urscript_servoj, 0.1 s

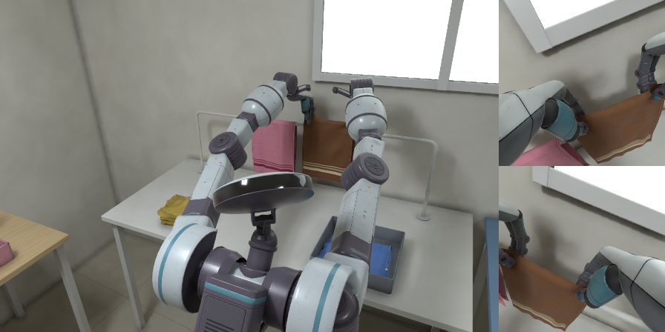R joints 140 -1 -58 21 60 -72 24, 1079 9 1203, 7 21 -97, 100 0 8, 0, tips 21 50 153, 30 69 154, 6 64 155. L joints 142 17 -78 30 84 -70 17, 1079 196 1202, 7 -21 -98, -100 0 -7, 0, tips 22 -51 153, 30 -70 154, 6 -68 154. Torso joints 292. Base. Camera -554 -367 1816, 79 43 -44, 46 -89 -4
servoj([2.4440, -0.0185, -1.0091, 0.3667, 1.0502, -1.2557, 0.4242]) # right
rq_move(255) # right
set_thumb([0.021, 0.050, 0.153]) # right
set_index([0.030, 0.069, 0.154]) # right
set_middle([0.006, 0.064, 0.155]) # right
servoj([2.4863, 0.3027, -1.3585, 0.5247, 1.4655, -1.2206, 0.2981]) # left
rq_move(255) # left
set_thumb([0.022, -0.051, 0.153]) # left
set_index([0.030, -0.070, 0.154]) # left
set_middle([0.006, -0.068, 0.154]) # left
set_torso([0.292])
set_base([0.000, 0.000, 0.0000])

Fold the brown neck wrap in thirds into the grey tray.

servoj([2.4368, -0.0060, -1.0123, 0.3987, 1.0454, -1.2588, 0.4394]) # right
set_thumb([0.021, 0.052, 0.152]) # right
set_index([0.030, 0.068, 0.154]) # right
set_middle([0.006, 0.061, 0.154]) # right
servoj([2.4841, 0.3140, -1.3590, 0.5474, 1.4625, -1.2152, 0.3099]) # left
set_thumb([0.022, -0.053, 0.151]) # left
set_index([0.030, -0.068, 0.153]) # left
set_middle([0.006, -0.067, 0.154]) # left
set_base([0.000, 0.000, -0.0002])
